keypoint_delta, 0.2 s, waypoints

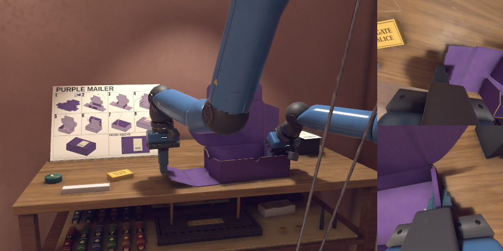R 290 351 1087, -16 80 57, 96 0 27, 13. L -79 343 968, 0 100 2, 96 -1 27, 0. Base. Camera 380, 0 21 98, 100 0 0

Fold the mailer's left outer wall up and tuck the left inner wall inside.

R501515498502492512494492509 L511483498507498512507499513 B500500500
